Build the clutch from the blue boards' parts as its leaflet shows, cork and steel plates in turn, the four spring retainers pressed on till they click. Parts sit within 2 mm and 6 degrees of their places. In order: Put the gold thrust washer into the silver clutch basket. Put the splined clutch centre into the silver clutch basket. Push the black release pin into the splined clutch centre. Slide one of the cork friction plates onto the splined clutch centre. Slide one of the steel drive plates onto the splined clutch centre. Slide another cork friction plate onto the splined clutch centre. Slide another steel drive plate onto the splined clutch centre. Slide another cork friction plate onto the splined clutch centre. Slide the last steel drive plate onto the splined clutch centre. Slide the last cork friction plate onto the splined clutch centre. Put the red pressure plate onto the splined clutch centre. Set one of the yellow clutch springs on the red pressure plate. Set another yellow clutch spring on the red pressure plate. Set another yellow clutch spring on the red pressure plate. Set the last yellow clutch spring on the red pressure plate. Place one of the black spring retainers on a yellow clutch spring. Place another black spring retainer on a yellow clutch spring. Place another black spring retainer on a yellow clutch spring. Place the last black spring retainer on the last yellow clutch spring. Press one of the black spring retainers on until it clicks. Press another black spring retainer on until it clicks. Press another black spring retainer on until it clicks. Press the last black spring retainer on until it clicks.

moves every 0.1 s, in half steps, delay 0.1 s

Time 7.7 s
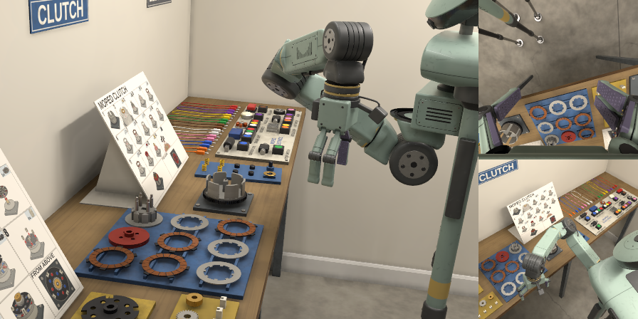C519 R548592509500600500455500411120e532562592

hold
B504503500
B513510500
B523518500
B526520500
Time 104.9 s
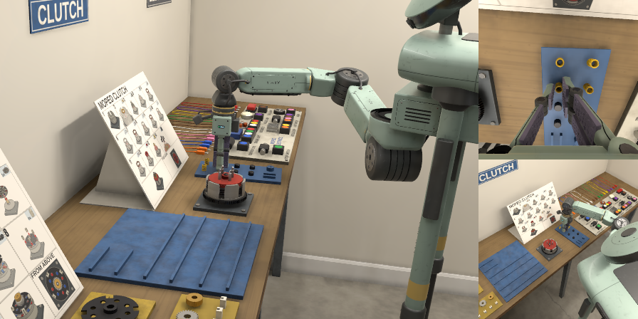C519 R496641656500600500507500600012e585583668

hold
R500492500
R500478500
R501462492501508502500
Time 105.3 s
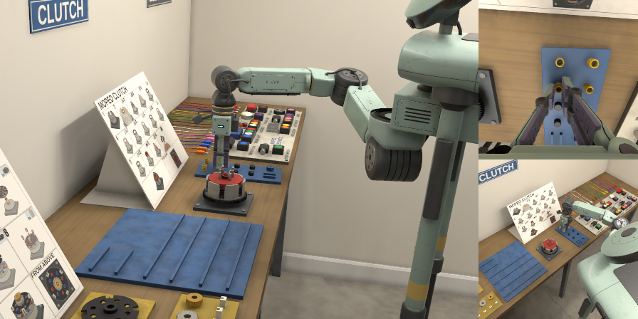C519 R496641656500600499507501600012e585582668

R505450475500522500500
R507450457502532499500
R509460444502534499500
R510466433500536500500
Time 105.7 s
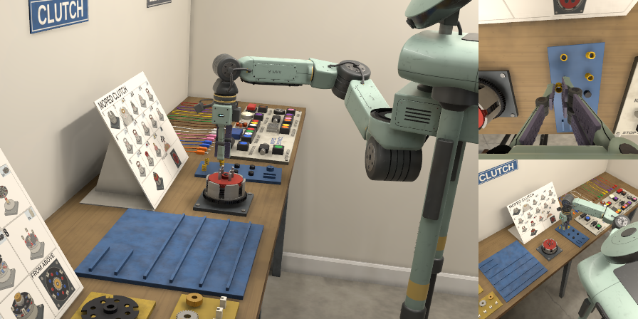C519 R497631651500600500521500598012e585576666

R512470434497536500500e495492497
R512470434497534500500e490504501
R510470433499534498500e489488494
R510468433500536500500e485482489
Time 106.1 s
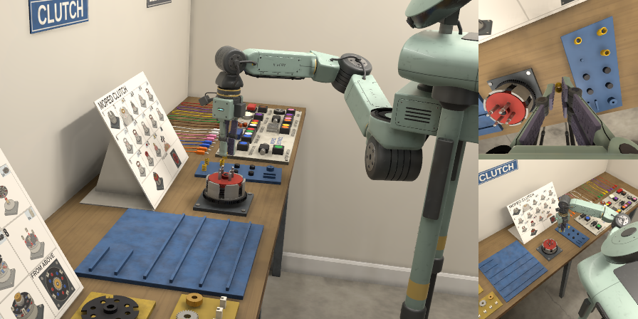C519 R499624637500600500546500589012e584572665

R510470435500536500500e482496495
R512474434499534498500e481492493
R510478430499534498500e475494493
R510484433500534500500e472498492
